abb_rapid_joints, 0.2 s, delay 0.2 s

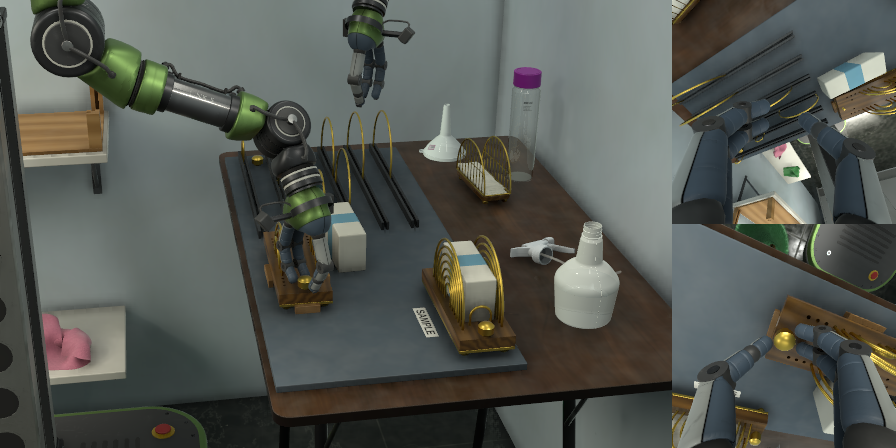R joints -1 -8 77 -43 -58 -95, 396 -279 66, -2 1 -100, -44 90 1, 25, tips 0 -21 146, 12 20 146, -12 21 147. L joints -12 22 71 39 -105 76, 550 50 250, 0 0 -100, -53 -85 1, 31, tips 0 25 145, 12 -23 146, -12 -24 146. Torso joints 838. Base. Camera 180 -1815 888, 15 89 -43, 99 -17 1
T_ROB_R: MoveAbsJ [-0.8,-8.4,76.6,-43.0,-57.7,-95.3], vmax, fine, tool0;
T_ROB_R: g_MoveTo 24.9;
T_ROB_R: Set_thumb [0.0,-21.4,145.5];
T_ROB_R: Set_index [11.5,20.4,146.3];
T_ROB_R: Set_middle [-11.5,20.6,146.6];
T_ROB_L: MoveAbsJ [-12.2,21.8,70.9,39.0,-104.9,76.3], vmax, fine, tool0;
T_ROB_L: g_MoveTo 31.4;
T_ROB_L: Set_thumb [0.0,24.8,145.0];
T_ROB_L: Set_index [11.5,-23.4,146.1];
T_ROB_L: Set_middle [-11.5,-24.0,146.3];
Set_torso [837.7];
Set_base [0.0,0.0,0.0];

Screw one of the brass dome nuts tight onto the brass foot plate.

T_ROB_R: MoveAbsJ [7.6,-13.5,81.0,-17.9,-29.3,-153.9], vmax, fine, tool0;
T_ROB_R: g_MoveTo 26.5;
T_ROB_R: Set_thumb [0.0,-22.1,145.4];
T_ROB_R: Set_index [11.5,20.9,146.3];
T_ROB_R: Set_middle [-11.5,21.6,146.6];
T_ROB_L: MoveAbsJ [-12.2,21.9,70.8,39.0,-104.8,76.2], vmax, fine, tool0;
T_ROB_L: g_MoveTo 31.0;
T_ROB_L: Set_thumb [0.0,24.8,144.9];
T_ROB_L: Set_index [11.5,-22.7,146.0];
T_ROB_L: Set_middle [-11.5,-23.7,146.3];
Set_base [-0.1,0.1,0.0];
